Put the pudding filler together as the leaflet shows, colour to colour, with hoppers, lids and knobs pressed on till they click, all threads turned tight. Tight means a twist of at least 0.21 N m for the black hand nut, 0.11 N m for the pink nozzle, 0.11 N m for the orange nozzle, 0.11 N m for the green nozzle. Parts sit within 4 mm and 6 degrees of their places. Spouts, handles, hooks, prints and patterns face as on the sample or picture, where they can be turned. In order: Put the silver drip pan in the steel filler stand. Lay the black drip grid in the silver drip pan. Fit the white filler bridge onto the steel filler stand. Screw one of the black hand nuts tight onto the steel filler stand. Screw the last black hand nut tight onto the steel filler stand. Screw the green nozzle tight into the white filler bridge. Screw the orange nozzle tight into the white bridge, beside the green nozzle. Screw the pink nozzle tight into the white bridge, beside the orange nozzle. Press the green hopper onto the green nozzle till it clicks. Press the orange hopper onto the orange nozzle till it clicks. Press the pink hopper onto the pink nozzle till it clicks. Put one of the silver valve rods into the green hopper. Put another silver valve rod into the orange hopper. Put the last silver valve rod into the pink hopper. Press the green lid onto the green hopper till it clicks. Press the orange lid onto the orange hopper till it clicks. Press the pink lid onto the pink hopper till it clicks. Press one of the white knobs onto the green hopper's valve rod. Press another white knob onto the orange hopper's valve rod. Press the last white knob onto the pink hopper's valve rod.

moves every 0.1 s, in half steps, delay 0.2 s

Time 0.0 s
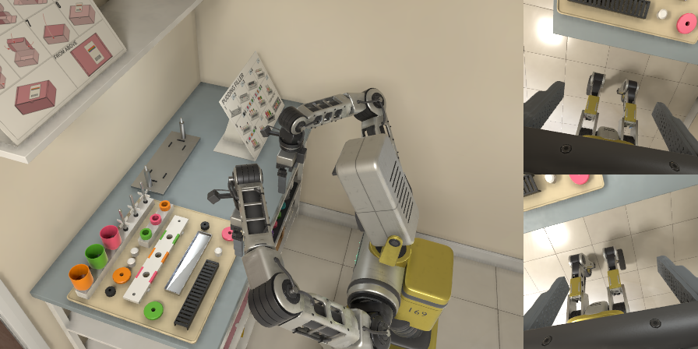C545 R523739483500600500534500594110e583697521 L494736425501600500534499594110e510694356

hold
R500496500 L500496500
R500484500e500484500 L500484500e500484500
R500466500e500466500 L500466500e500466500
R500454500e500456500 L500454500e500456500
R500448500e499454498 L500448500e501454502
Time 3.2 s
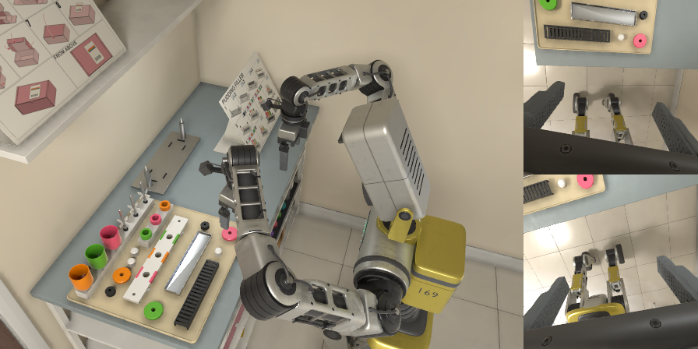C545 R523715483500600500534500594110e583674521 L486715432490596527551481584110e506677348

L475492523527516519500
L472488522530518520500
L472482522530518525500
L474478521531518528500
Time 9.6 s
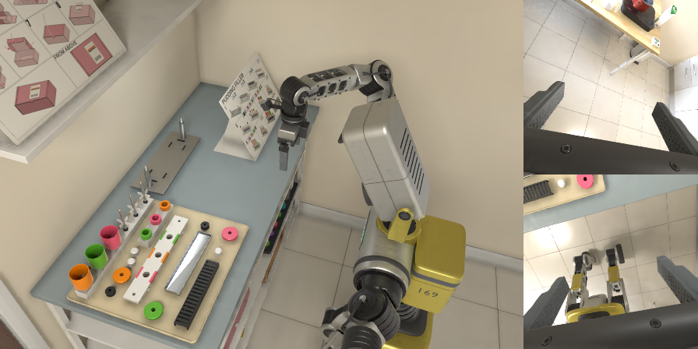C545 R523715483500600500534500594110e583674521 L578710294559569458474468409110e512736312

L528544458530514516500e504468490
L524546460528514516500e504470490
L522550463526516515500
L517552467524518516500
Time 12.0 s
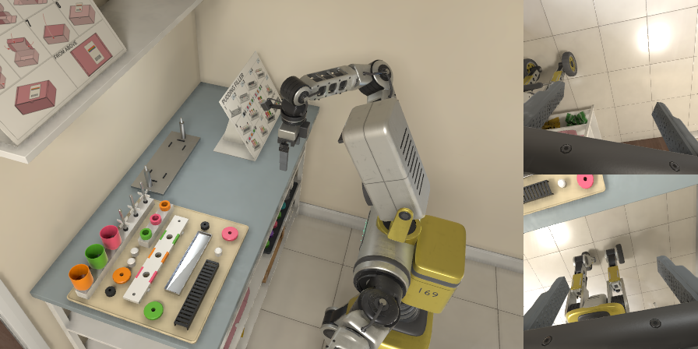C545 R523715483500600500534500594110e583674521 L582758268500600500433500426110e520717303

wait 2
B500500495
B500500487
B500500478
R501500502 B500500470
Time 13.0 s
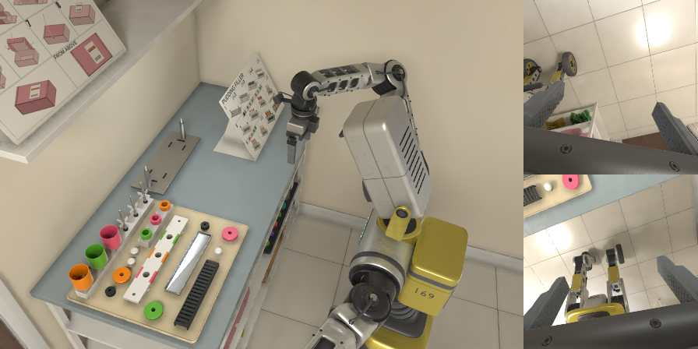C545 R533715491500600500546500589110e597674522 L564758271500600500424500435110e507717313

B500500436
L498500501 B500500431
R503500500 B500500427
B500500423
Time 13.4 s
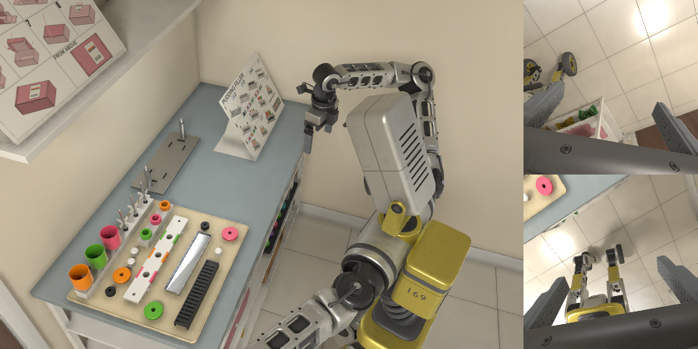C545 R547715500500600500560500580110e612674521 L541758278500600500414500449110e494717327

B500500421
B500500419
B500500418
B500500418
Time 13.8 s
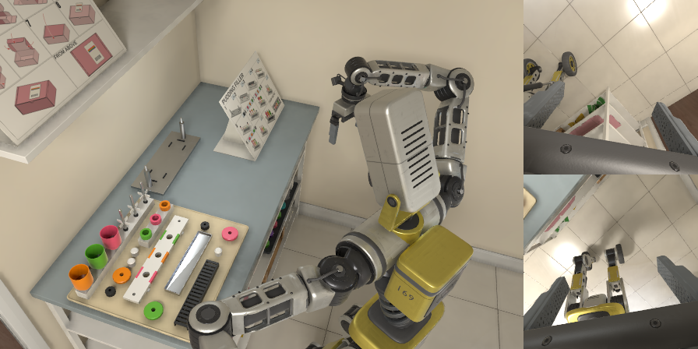C545 R570715509500600500577500564110e637674514 L511758295500600500405500470110e477717352

B500500420
B500500422
B500500424
B500500428
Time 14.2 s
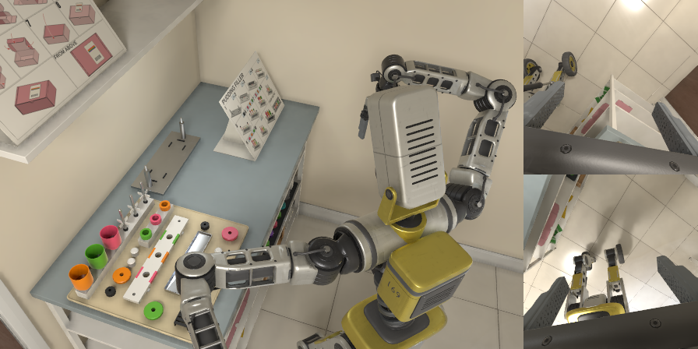C545 R595715512500600500590500543110e661674500 L485758319500600500400500495110e466717383

B500500432
B500500438
B500500444
B500500450
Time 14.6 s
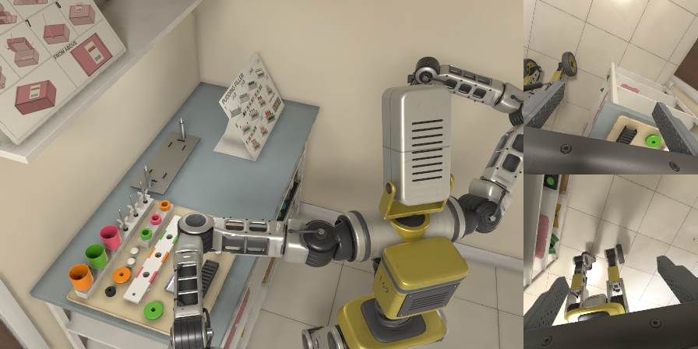C545 R616715510500600500598500522110e679674483 L468758345500600500401500516110e463717412

R498500502 L500500498 B500500457
B500500465
B500500473
B500500481
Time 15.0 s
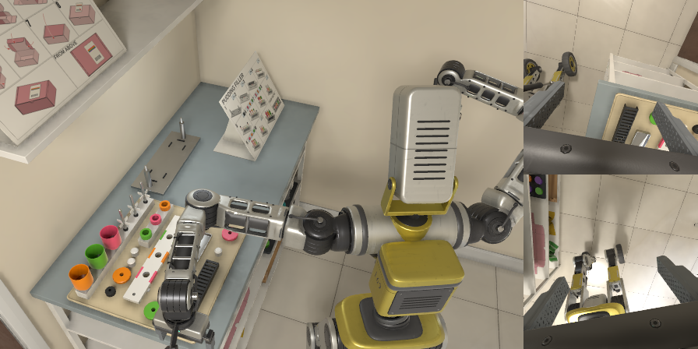C545 R631715505500600500600500507110e691674466 L459758365500600500405500532110e465717436

L500500498 B500500490
R498500500 B502500497
B507500500
B516500501
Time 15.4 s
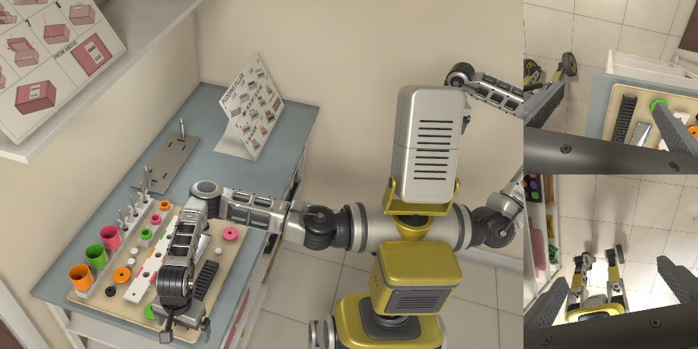C545 R635715504500600500600500503110e692674463 L457758370500600500406500535110e466717441

B526500501
B535500500
B543500500
B549500501
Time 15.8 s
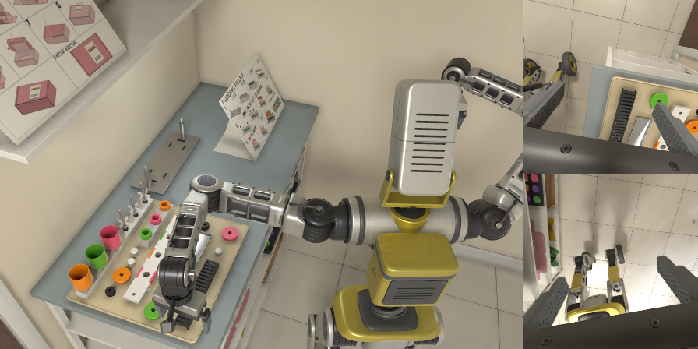C545 R634715514500600500600500503110e692674474 L457758380500600500406500535110e466717450

B555500501
B560500500
B565500500
B567500501
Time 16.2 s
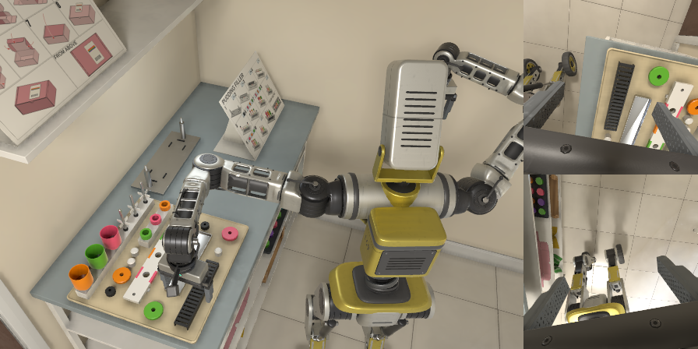C545 R633715534500600500600500503110e691674491 L456758400500600500406500535110e465717467

B568500501
B568500501
B568500501
B566500501
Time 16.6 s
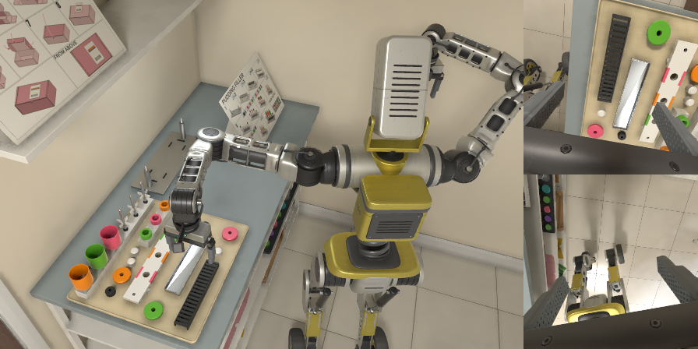C545 R632715568500600500600500504110e690674528 L455758433500600500406500535110e464717504

B562500501
B557500501
B552500501
B545500500
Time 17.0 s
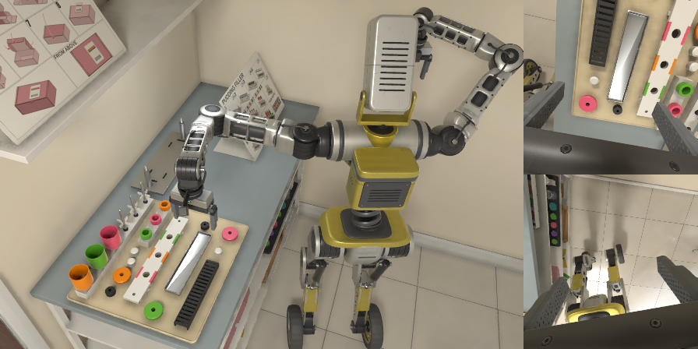C545 R631715596500600500600500504110e689674555 L454758461500600500406500534110e463717531

B538500500
B530500500
B521500501
B511500500
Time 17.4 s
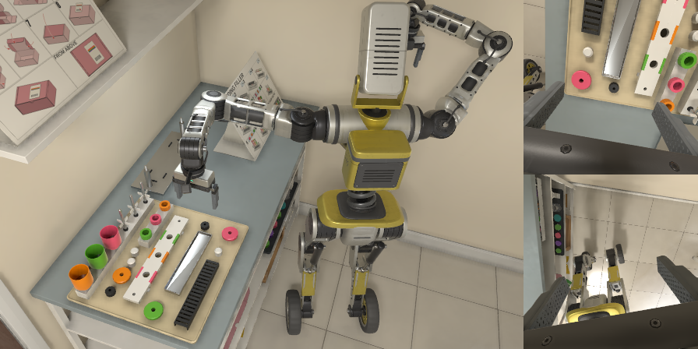C545 R630715612500600500600500504110e688674570 L454758477500600500406500534110e462717545

hold
hold
hold
hold
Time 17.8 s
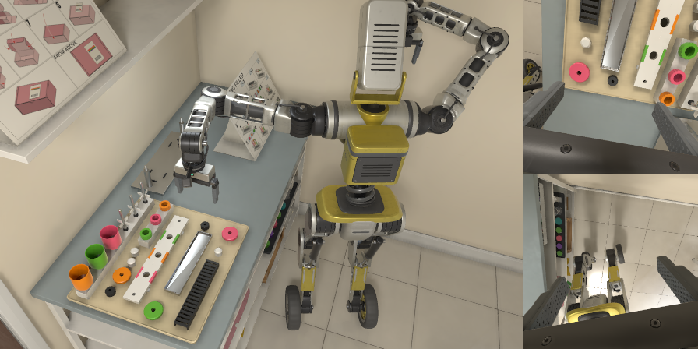C545 R630715616500600500600500504110e688674576 L454758480500600500406500534110e462717551

hold
hold
hold
Le502488504
Le502480502
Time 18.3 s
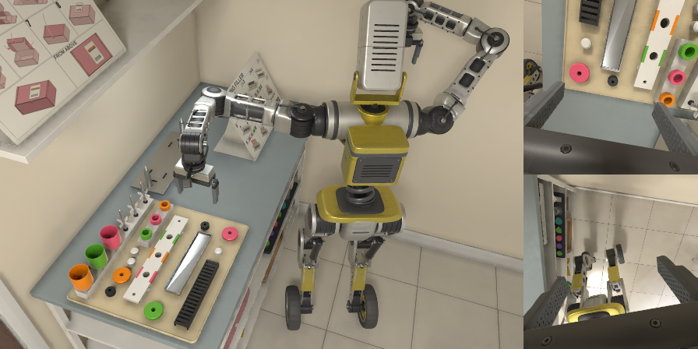C545 R630715616500600500600500504110e688674576 L454758480500600500406500534110e462717551

Le504472504
Le504472502
Le506468504
Le506468504
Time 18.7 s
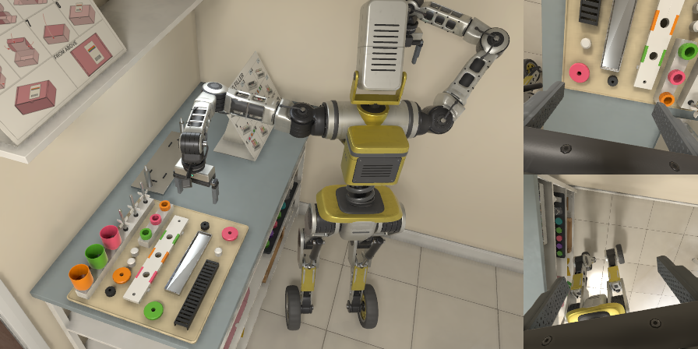C545 R630715616500600500600500504110e688674576 L454758480500600500406500534110e463712551

Le506468502
Le508464500
hold
hold
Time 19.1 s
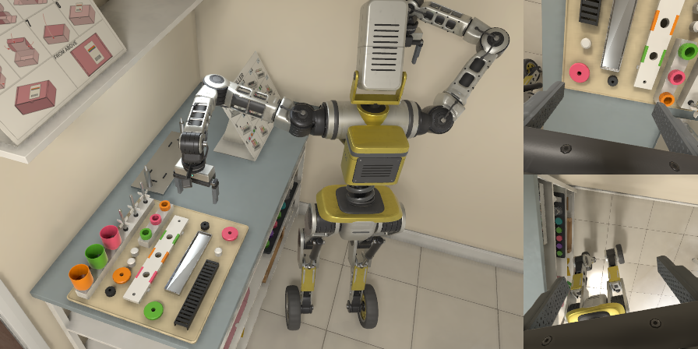C545 R630715616500600500600500504110e688674576 L454758481500600500406500534110e464704552

hold
hold
hold
L500520500500500500464
L500544498
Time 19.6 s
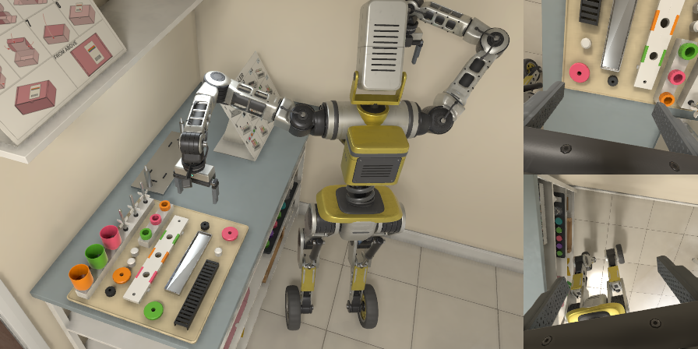C545 R630715616500600500600500504110e688674576 L454758481500600500406500534110e465704552

L500568496
L500586496
L498592496500498500500
L498588496
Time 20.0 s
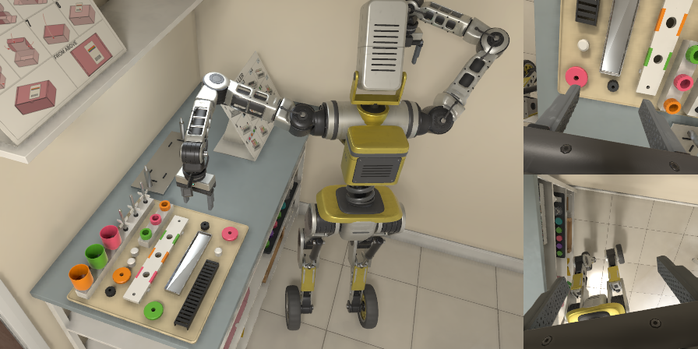C545 R630715616500600500600500504110e688674576 L454772480500600500406500534074e464705550

L500568498
L500544500
L500522500
hold
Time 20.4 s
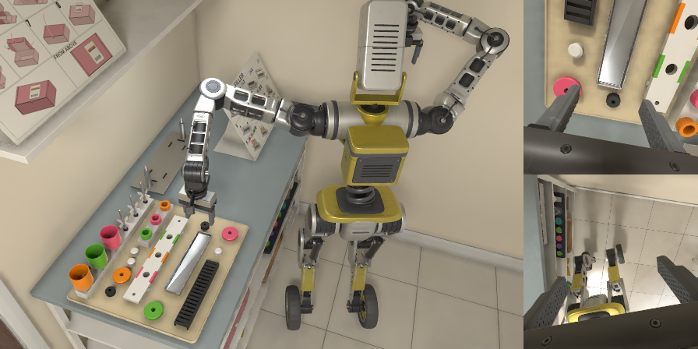C545 R630715616500600500600500504110e688674576 L454786479500600501406500533074e463707547

hold
hold
L494512484
L486528466
L480542450
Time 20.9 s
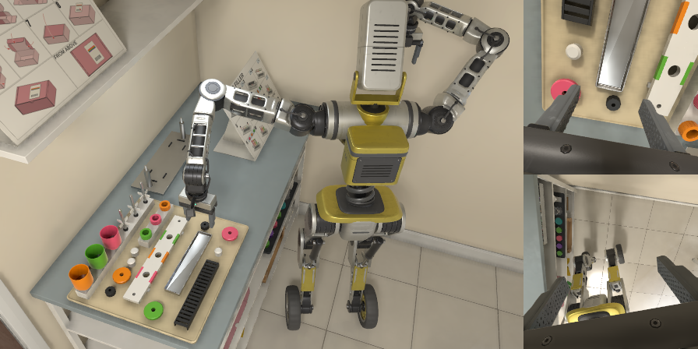C545 R630715616500600500600500504110e688674576 L453788479500600500406500534074e462709545

L476552438
L474556432
L474556434
L480556448
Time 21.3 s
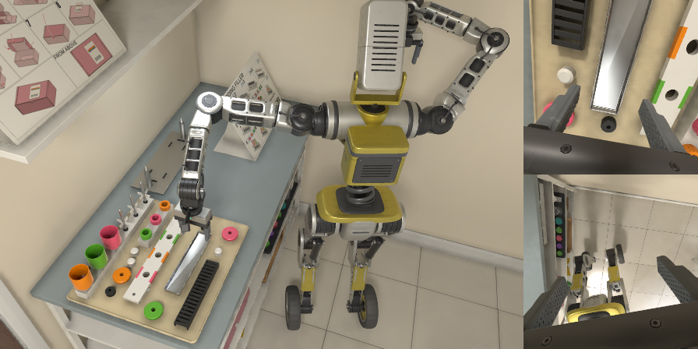C545 R630715616500600500600500504110e688674576 L449798467500600501406500533074e460719532

L488556466
L492546484
L496532494
L500516500
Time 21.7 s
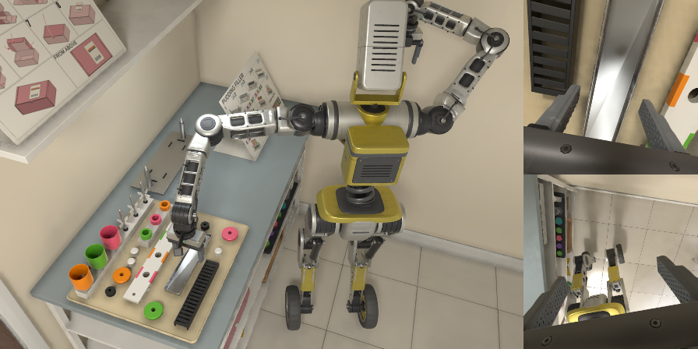C545 R630715616500600500600500504110e688674576 L445809458500600501406500533074e461727522

hold
hold
hold
L500500500500500500460
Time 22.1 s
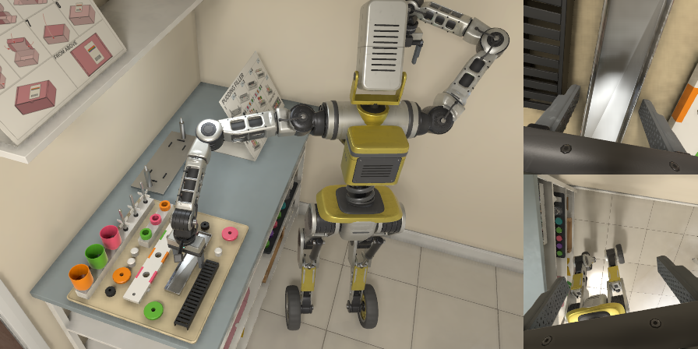C545 R630715616500600500600500504110e688674576 L445814457500600500406500533074e461728521

L500500500500500500460
L500500500500500500460
L500500500500500500490
L500500500500500500490
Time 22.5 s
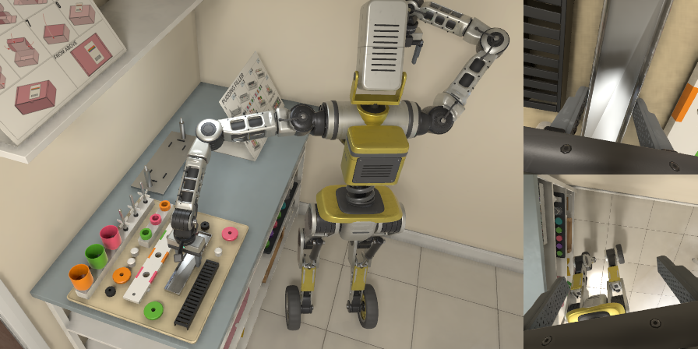C545 R630715616500600500600500504110e688674576 L445814457500600500406500533055e461728521

L500500500500500500490
L500496500
L500476500
L498450500
L498424504
L494406516
L486412542
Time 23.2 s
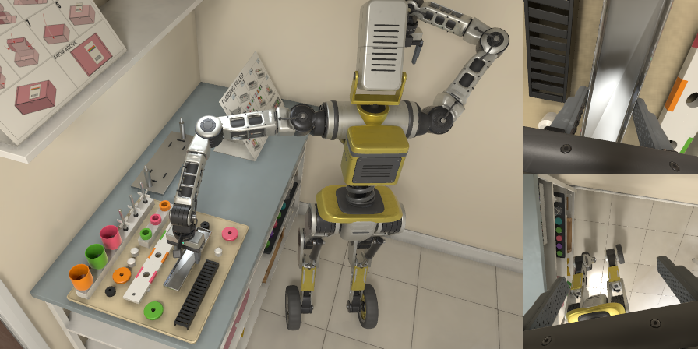C545 R630715616500600500600500504110e688674576 L445806458500600500406500533055e461727522

L478428568
L474442584500498500500
L472446588
L472448590e516446570
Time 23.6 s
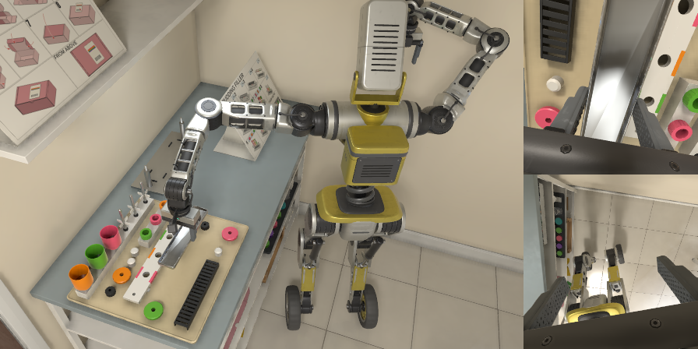C545 R630715616500600500600500504110e688674576 L440787471500600500406500533055e461715538

L472450590
L470456592500498500500
L470464594
L468474598
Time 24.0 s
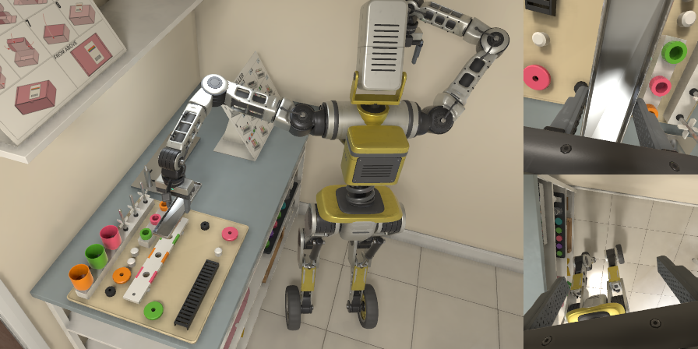C545 R630715616500600500600500504110e688674576 L434777491499600500405500532055e465704554

L468482600
L466492602
L468498602500498500500
L468500602e526492540
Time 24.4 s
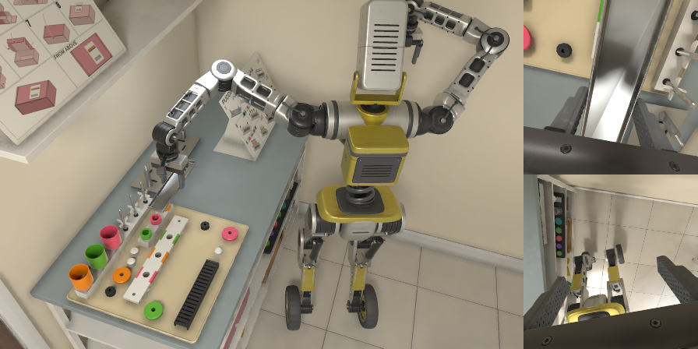C545 R630715616500600500600500504110e688674576 L428773510500600500405500532055e470701564

L466500602
L466500602
L468504600502498500500
L470512596
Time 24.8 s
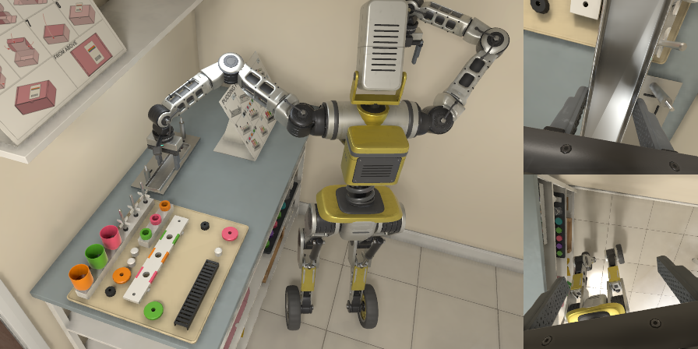C545 R630715616500600500600500504110e688674576 L420773535500600499405500531055e477700576

L472522584
L482532554500500500500e500520508
L492536522e496514500
L498524504e496508498
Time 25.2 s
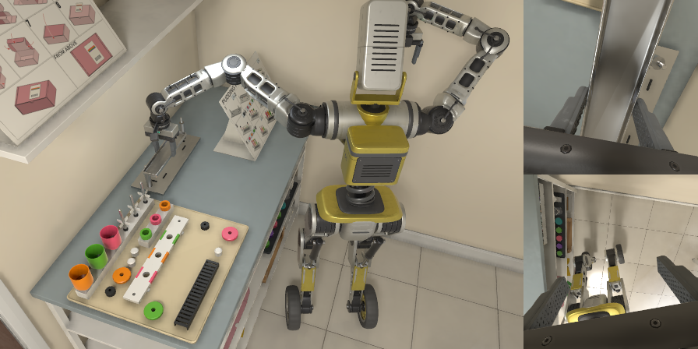C545 R630715616500600500600500504110e688674576 L415777552500600500405500530055e479704580

hold
hold
hold
hold
L494498524
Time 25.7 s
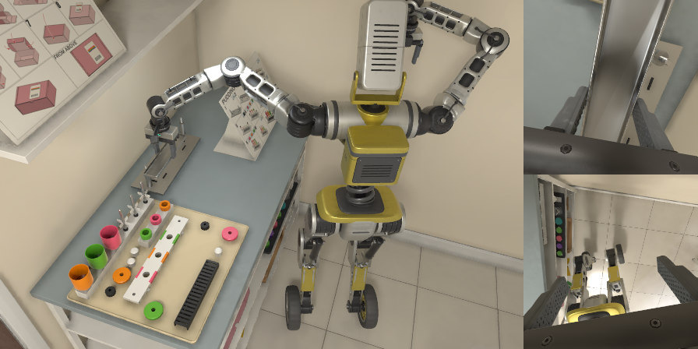C545 R630715616500600500600500504110e688674576 L414781553500600500405500530055e478706580

L488498550
L482500578
L476502596e506520510
L476512600e500526504
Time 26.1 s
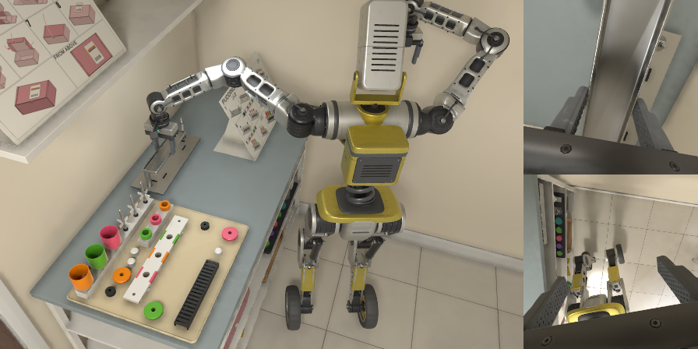C545 R630715616500600500600500504110e688674576 L412781563500600500404500530055e479708582

L478530588e492536496
L486556554e488544492
L494578522e490550492
L498588504e488550488
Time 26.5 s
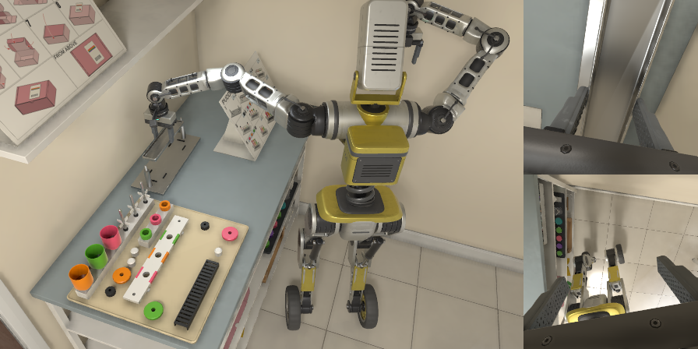C545 R630715616500600500600500504110e688674576 L408786581500600500405500530055e478714582

L498588498
L498570498
L500550498
L500526500
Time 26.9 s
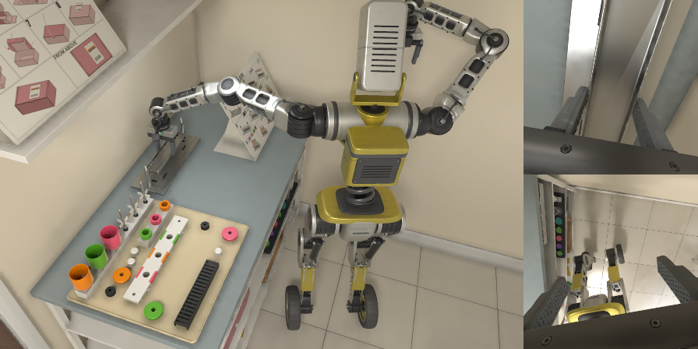C545 R630715616500600500600500504110e688674576 L407804582500600500405500530055e476725579

hold
hold
hold
hold
L502504500
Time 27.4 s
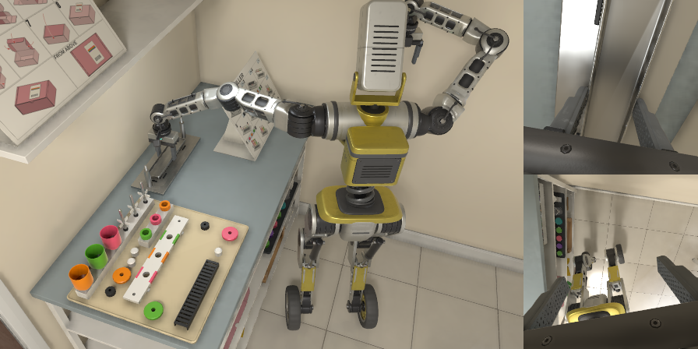C545 R630715616500600500600500504110e688674576 L407809582500600500404500530055e475730577

L502510500500498500500
L502514500
L500512500
L500506500
hold
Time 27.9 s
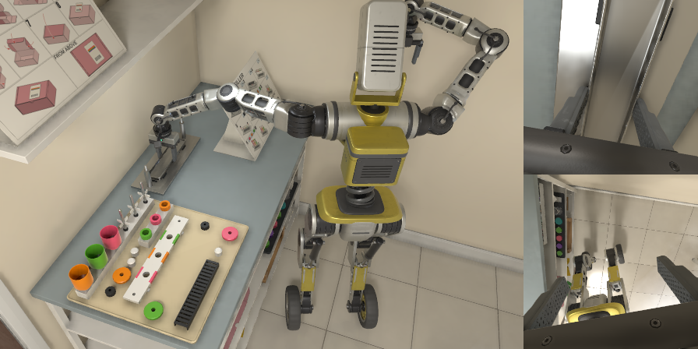C545 R630715616500600500600500504110e688674576 L407811582500600500404500529055e475731577

hold
L500502500500500500511
hold
hold
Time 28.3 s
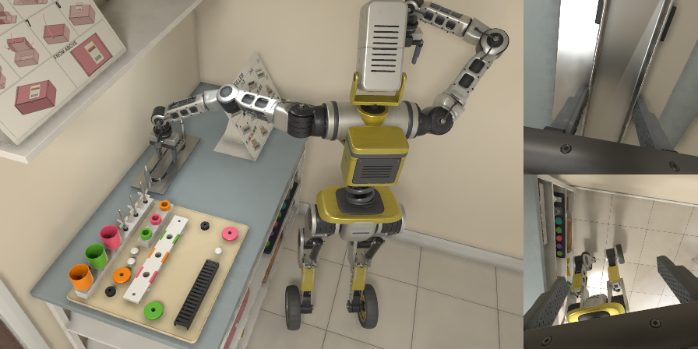C545 R630715616500600500600500504110e688674576 L407812582500600501404500529066e475732577

hold
L500486500
L500464500
L504446484500500500497
L514436458e512436524
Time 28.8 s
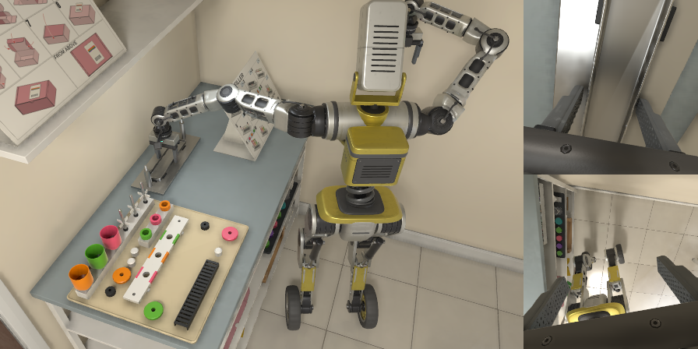C545 R630715616500600500600500504110e688674576 L407810582500600500404500529066e475730578

L522446430e512436516
L528470410498502500500e508452508
L532486400
L532490398
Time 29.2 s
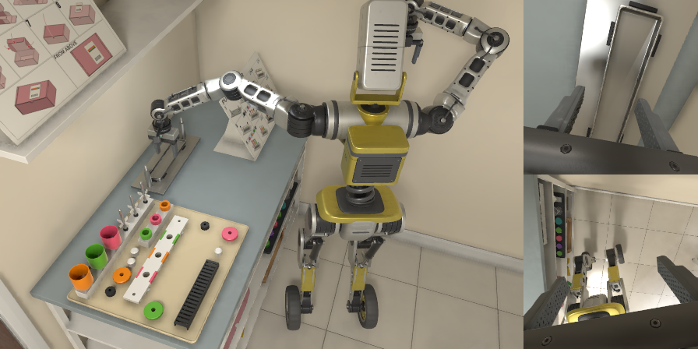C545 R630715616500600500600500504110e688673576 L410799573500600501404500529063e477720581

L532490398
L532490398e486478478
L532488398e482480472
L532488398500502500500e480484468
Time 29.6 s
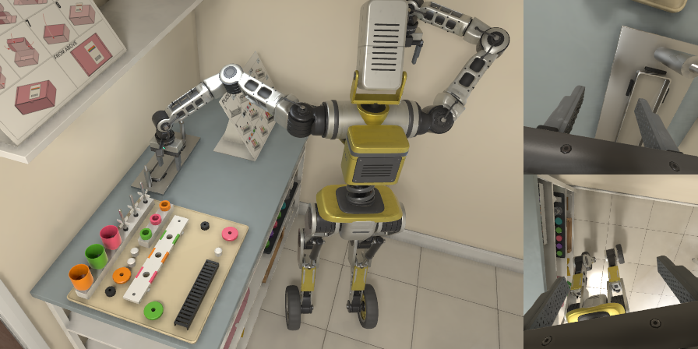C545 R630715616500600500600500504110e688674576 L418796548499600500404499529063e476712579

L532490398e478492466
L532490398e476492460
L532488398e474498456
L532490398
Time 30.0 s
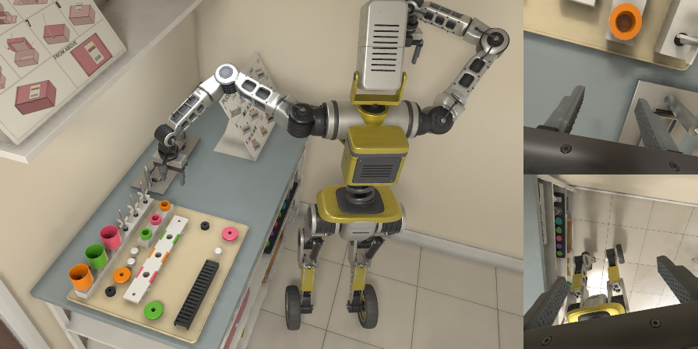C545 R630715616500600500600500504110e688674576 L425794526499600500405499530063e472709571

L532490398
L532490398
L532488398
L532488398500502500500
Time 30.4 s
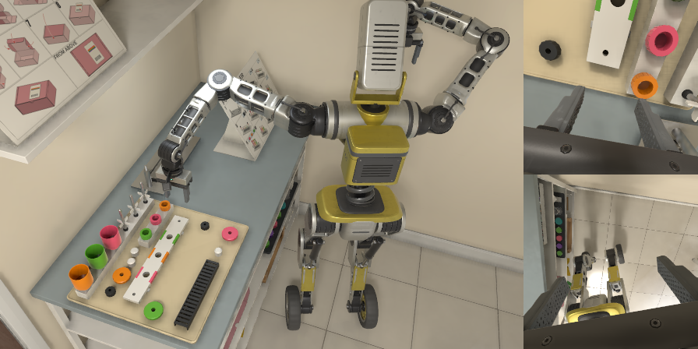C545 R630715616500600500600500504110e688674576 L431791506499600500405499530063e467710563

L532490400
L530490400
L532488398
L532488398
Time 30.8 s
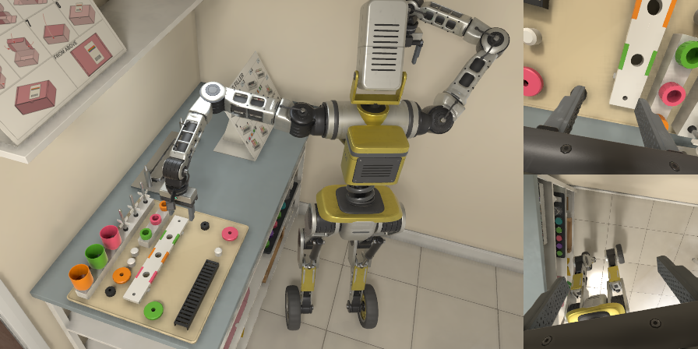C545 R630715616500600500600500504110e688674576 L438789484499600500405499531063e462714549

L532490398
L530490398
L532490398500502500500
L532488398
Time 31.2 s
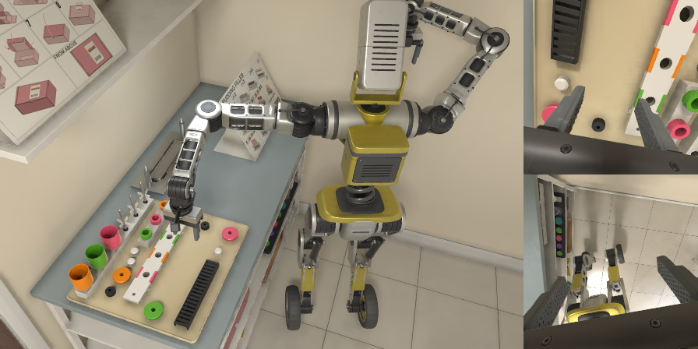C545 R630715616500600500600500504110e688674576 L445786461499600500405499531063e460720531

L532492400
L530496402498500500500
L524508422
L514524456
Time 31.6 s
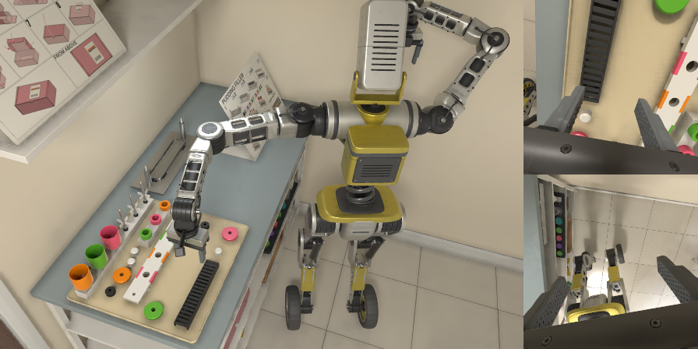C545 R630715616500600500600500504110e688674576 L452784439500600501405500532063e464726510

L504528484
hold
L500504500
hold
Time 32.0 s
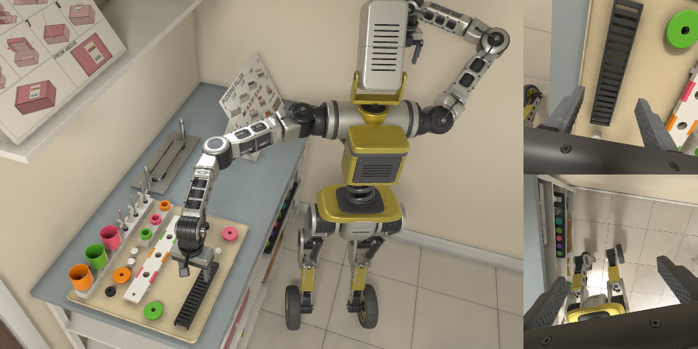C545 R630715616500600500600500504110e688674576 L455788428500600500405500532063e469729499

hold
L500516502
L500536504
L502556508
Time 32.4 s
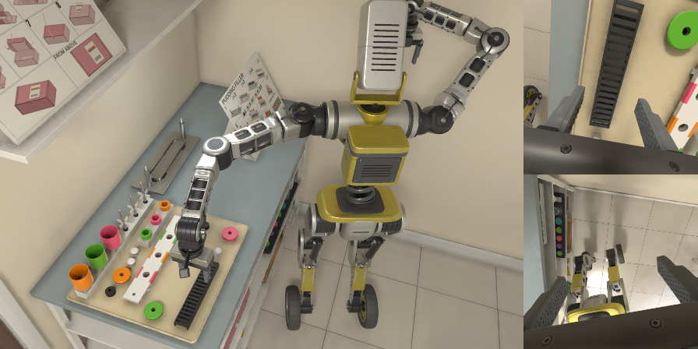C545 R630715616500600500600500504110e688674576 L455789428500600500405500532063e469729499

L502568508
L502568508
L500560504
L500544502
